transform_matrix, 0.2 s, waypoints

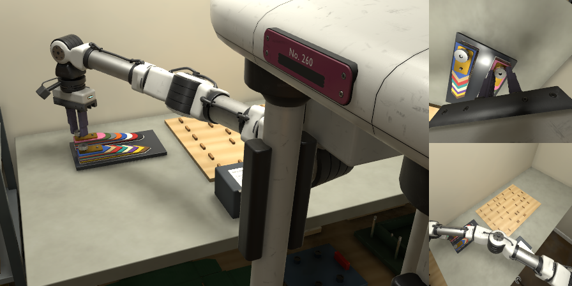R 871 314 62, -1 -1 -100, 79 61 -1, 25. Base. Camera -343 438 620, 82 -35 -45, -39 -92 1
matrix: -0.607 0.795 -0.007 0.871 0.795 0.607 -0.006 0.314 0.000 -0.009 -1.000 0.062; gripper: 0.025
base: 0.000 0.000 0.000

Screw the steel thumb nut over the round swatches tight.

matrix: -0.215 0.977 -0.004 0.871 0.977 0.215 -0.005 0.317 -0.004 -0.005 -1.000 0.060; gripper: 0.015
